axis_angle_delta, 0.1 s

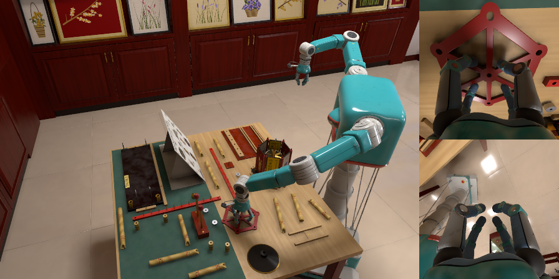R 316 -401 333, 0 0 -100, -67 -74 0, 21, tips 0 -17 123, 17 0 123, 0 17 123, -17 0 123. L 499 468 8, 1 0 -100, 98 -21 1, 53, tips 0 28 126, 34 0 124, 0 -39 123, -42 0 124. Base. Camera 346 1419 1178, 24 -77 -59, -96 -29 -2

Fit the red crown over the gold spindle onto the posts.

right position: 0.0 0.0 0.0; gripper: 2.2; thumb: 0.0 0.0 0.0; index: 0.0 0.0 -0.1; middle: 0.0 0.0 0.0; ring: 0.0 0.0 0.0
left position: -0.2 0.1 -0.2; rotation: 0.06 0.99 -0.14 0.5; gripper: 3.8; thumb: 0.0 -1.3 -0.3; index: -0.1 0.0 0.0; middle: 0.0 0.2 -0.1; ring: 0.1 0.0 0.0
base: 0.0 0.0 0.0
